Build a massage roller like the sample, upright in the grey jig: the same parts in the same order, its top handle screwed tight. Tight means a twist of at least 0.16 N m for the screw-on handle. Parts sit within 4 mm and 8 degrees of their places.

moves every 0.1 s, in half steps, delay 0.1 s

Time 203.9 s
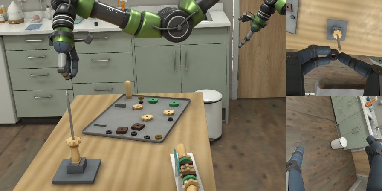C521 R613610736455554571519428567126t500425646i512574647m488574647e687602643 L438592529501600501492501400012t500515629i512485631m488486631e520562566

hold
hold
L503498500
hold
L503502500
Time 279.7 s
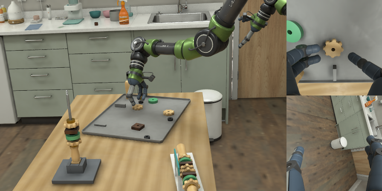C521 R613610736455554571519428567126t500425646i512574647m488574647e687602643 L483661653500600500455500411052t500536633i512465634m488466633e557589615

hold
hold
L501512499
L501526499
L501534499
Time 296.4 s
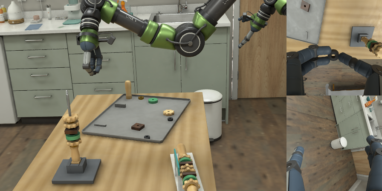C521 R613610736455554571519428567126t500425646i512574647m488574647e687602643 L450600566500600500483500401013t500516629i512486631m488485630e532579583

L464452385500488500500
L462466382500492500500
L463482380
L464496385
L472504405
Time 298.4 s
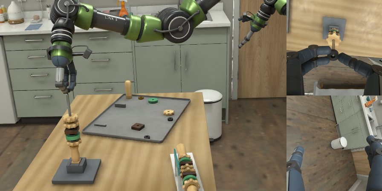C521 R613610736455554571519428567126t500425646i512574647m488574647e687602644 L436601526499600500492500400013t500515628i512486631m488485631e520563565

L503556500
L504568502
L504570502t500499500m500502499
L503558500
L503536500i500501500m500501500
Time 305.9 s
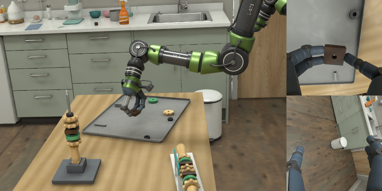C521 R613610736455554571519428567126t500425646i512574647m488574647e687602644 L480650597500600500451500413033t500526629i512475630m488475630e572600590

L454412421497482500500
L454412421499482499500
L454412421500482500500
L454412421500482500500
L452412419499484501500
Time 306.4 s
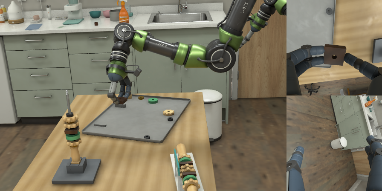C521 R613610736455554571519428567126t500425646i512574647m488574647e687602644 L469630580500600500464500407033t500526629i512475630m488475630e559596588

L452412419499484501500
L455412419500482500500
L455412419500482500500
L454412421500482500500
L452414419497480500500
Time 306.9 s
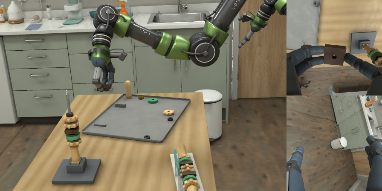C521 R613610736455554571519428567126t500425646i512574647m488574647e687602644 L457610560500600500478500402033t500526629i512475630m488475630e540585580

L451420418497480500500
L449432409499482501500
L445446405500488500500
L444468400
L445486405
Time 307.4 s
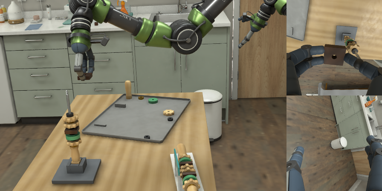C521 R613610736455554571519428567126t500425646i512574647m488574647e687602643 L445595541500600500491500400033t500526629i512475630m488475630e524570571

L455500419
L468506443
L483506469
L495502488
hold
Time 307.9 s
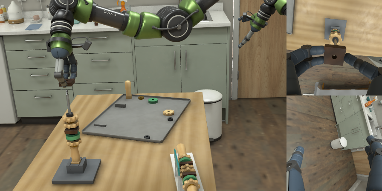C521 R613610736455554571519428567126t500425646i512574647m488574647e687602644 L436595527501600500491500400033t500526629i512475630m488475630e519561565

hold
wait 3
L504498499
hold
Lt500494499i500505498
hold
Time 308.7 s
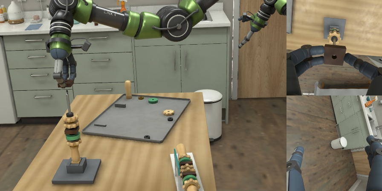C521 R613610736455554571519428567126t500425646i512574647m488574647e687602644 L436595527500600500491500400033t500526629i512475630m488475630e519561565

hold
L504504502501494501500
L503510500501490501500
L503518500
L503524500
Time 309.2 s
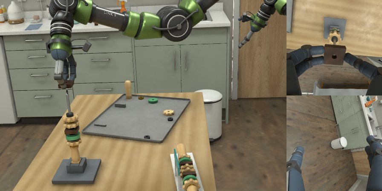C521 R613610736455554571519428567126t500425646i512574647m488574647e687602644 L436596527500600500494500400033t500526630i512475630m488475630e519561565

L503528500500498500500
L506530500
L504530499
L504534499
L503546500
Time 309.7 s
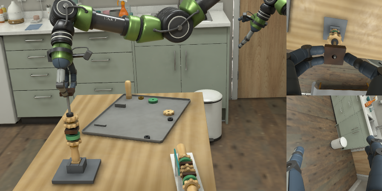C521 R613610736455554571519428567126t500425646i512574647m488574647e687602644 L436603527500600500496500400033t500526630i512475630m488475630e520563565

L503558500
L503560500499500501500
L503554500t500496498i500504499m500504499
L503534500t500498500i500501500m500501500
L503516500t500501500i500499500m500499500
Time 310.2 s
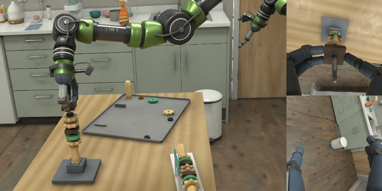C521 R613610736455554571519428567126t500425646i512574647m488574647e687602644 L436615527500600500496500400033t500526630i512475630m488475630e521564565

Lt500502500i500498500m500498500
Lt500503500i500497500m500497500
Lt500504500i500496500m500496500
Lt500505500i500495500m500495500
hold
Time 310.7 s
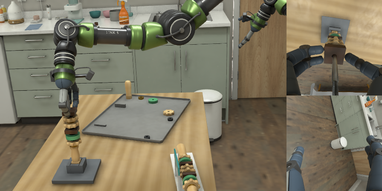C521 R613610736455554571519428567126t500425646i512574647m488574647e687602644 L436617527500600500496500400040t500529630i512472631m488472631e521565565

hold
L523486499
L545480500
L575486509
L591502524501500499500
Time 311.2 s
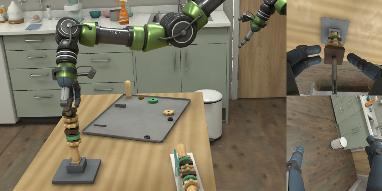C521 R613610736455554571519428567126t500425646i512574647m488574647e687602644 L439616527499600500496500400048t500533630i512468631m488468631e524568566

L592528546502500496500t500498499i500502499m500502499
L581550567502500490500i500502500m500502500
L572564581502500487500t500498499i500502500m500502500
L566568586502500487500t500499500i500500501m500500501
L566570586503500489500m500501500
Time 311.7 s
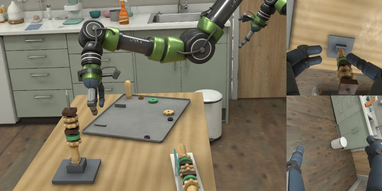C521 R613610736455554571519428567126t500425646i512574647m488574647e687602644 L457622537503600500496501400044t500531629i512470630m488470631e539583572

L566570586503500489500
L566570586503500489500i500501500
L566568586502500490500
L566568586502500490500
L564568587502500490500
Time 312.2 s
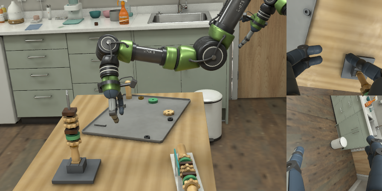C521 R613610736455554571519428567126t500425646i512574647m488574647e687602644 L471638556511599502496502400043t500531629i512470631m488470631e551592580

L566568589503500489500
L566566589505500490500
L568562589
L566556586502500496500
L557544573
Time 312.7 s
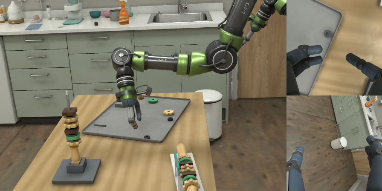C521 R613610736455554571519428567126t500425646i512574647m488574647e687602644 L486655578518598504496505400043t500531629i512470631m488470631e564598587

L544530555
L525516531
L512506513
hold
hold
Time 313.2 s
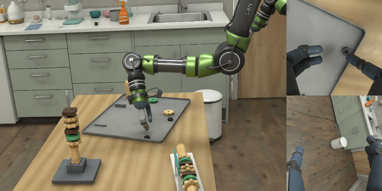C521 R613610736455554571519428567126t500425646i512574647m488574647e687602644 L493660587519598504496504400043t500531629i512470631m488470631e568599588

hold
L503514500
L503530500
L503536500501498501500
L501530499
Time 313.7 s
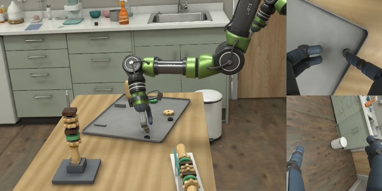C521 R613610736455554571519428567126t500425646i512574647m488574647e687602644 L494663588519598504496505400043t500531629i512470631m488470631e568599588

L501518499
L503508500500500500500
L506502510
L509500522
L512500529
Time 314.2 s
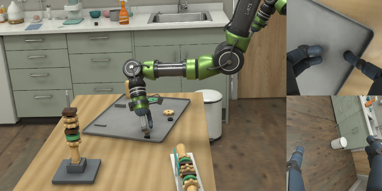C521 R613610736455554571519428567126t500425646i512574647m488574647e687602644 L494667588519598504497505400043t500531629i512470631m488470631e568599588

L511500528t500501501
L509500519
L505498509
L503486503
L501472499t500496500i500505500m500504500
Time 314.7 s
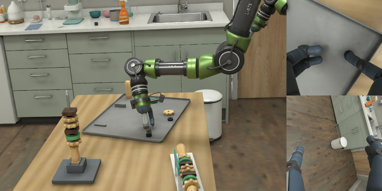C521 R613610736455554571519428567126t500425646i512574647m488574647e687602644 L495666593519598504497505400044t500531630i512470631m488470631e569599590

L501470489500500506500t500495500m500505500
L501476477499500514500t500494500i500505500m500505500
L502486466496500522500t500495500i500505500m500505500
L499492460493500528500t500495500i500505500m500505500
L499496463493500525500t500498499i500502499m500501499
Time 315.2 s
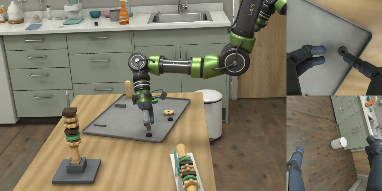C521 R613610736455554571519428567126t500425646i512574647m488574647e687602644 L495662589510599503496503400031t500525630i512477631m488477631e573600588

L500498473495502518500t500496498i500503499m500503499
Lt500498500i500501500m500501500
L500500494t500497499i500502500m500503500
Lt500495498i500504499m500504499
Lt500500501i500500501m500500501
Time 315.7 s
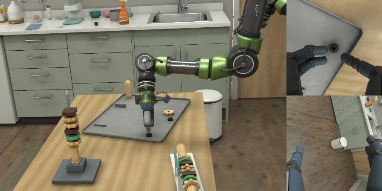C521 R613610736455554571519428567126t500425646i512574647m488574647e687602644 L494662585500600500495500400023t500520629i512480630m488480630e580602587

Li500499501m500499501
hold
L501502499501504501500i500499500
L501506499501510501500t500501500
L503518497500512500500
L503528497500510500500
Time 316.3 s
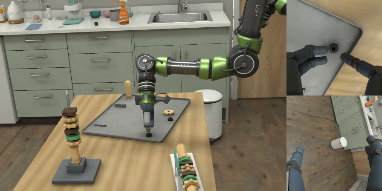C521 R613610736455554571519428567126t500425646i512574647m488574647e687602644 L494662584500600500493500400023t500521630i512480631m488480631e580602586

L503534500
L503532500t500495500i500505500m500504500
L503522500m500505500
L501510499t500495500i500505500m500505500
L501504499t500495500i500505500m500505500
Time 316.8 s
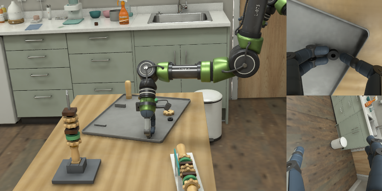C521 R613610736455554571519428567126t500425646i512574647m488574647e687602644 L494669584500600500489500401017t500518630i512483631m488483631e581602586

Lt500495500i500505500m500505500
Lt500499500i500501499m500501499
Lt500498498i500502498m500502498
hold
Lt500498499
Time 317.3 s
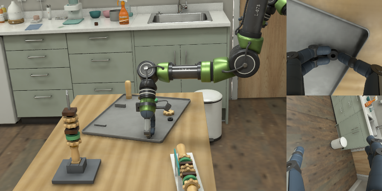C521 R613610736455554571519428567126t500425646i512574647m488574647e687602644 L494669584500600500489500401012t500515629i512486631m488485631e581602586

hold
L503500500
L503488500
L501472499
L499448496
L494426490
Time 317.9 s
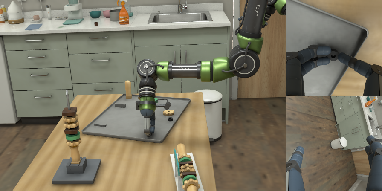C521 R613610736455554571519428567126t500425646i512574647m488574647e687602644 L494666584500600500489500401013t500515629i512486630m488485630e581602586

L480406478
L465394464
L452392449500498500500
L445396442
L440398436
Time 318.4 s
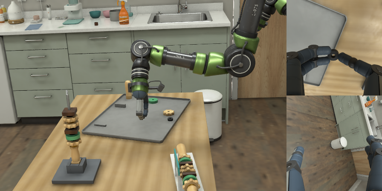C521 R613610736455554571519428567126t500425646i512574647m488574647e687602644 L487646578499600501489501401013t500515629i512486630m488485630e576601586

L439400434
L439400434500498500500
L440400436
L439400437
L439400437
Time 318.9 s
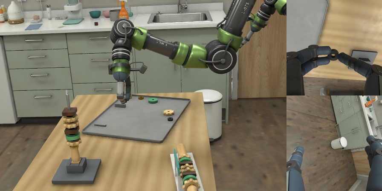C521 R613610736455554571519428567126t500425646i512574647m488574647e687602644 L473624563500600501490501400013t500515629i512486630m488485630e559596583

L439400434497498500500
L439400434
L439400434499498501500
L437402433
L432414427
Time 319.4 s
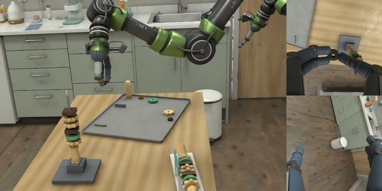C521 R613610736455554571519428567126t500425646i512574647m488574647e687602644 L459602549500600500491500400013t500515629i512486630m488485630e540585577

L427430421500498500500
L420456416
L420478416
L433496428
L451504448
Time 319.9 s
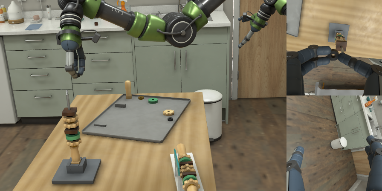C521 R613610736455554571519428567126t500425646i512574647m488574647e687602643 L441591531501600501492501400013t500515629i512486630m488485630e523567568

L475506472
L491502490
hold
hold
hold
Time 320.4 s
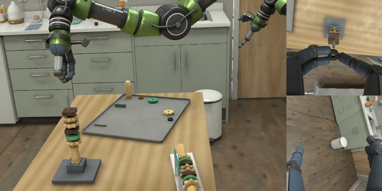C521 R613610736455554571519428567126t500425646i512574647m488574647e687602644 L436592526500600500492500400013t500515629i512486630m488485630e518560564

L501518499
L501534499
L504542499
L506538500
L506534500
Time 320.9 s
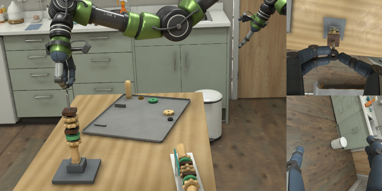C521 R613610736455554571519428567126t500425646i512574647m488574647e687602644 L436598526500600500492500400013t500515629i512486630m488485630e519561564

L503534500
L503542500
L503550500
L503556500
L503556500i500501499
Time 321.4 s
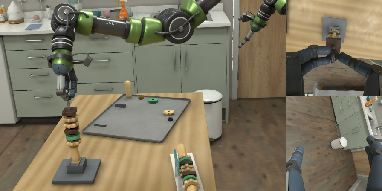C521 R613610736455554571519428567126t500425646i512574647m488574647e687602644 L436608526500600500492500400013t500515629i512486630m488485630e520563565

L504538499t500499500i500501500m500501500
L504520499t500501500i500499500m500499500
Lt500502500i500498500m500498500
Lt500504500i500496500m500496500
L503496500t500504500i500496500m500496500
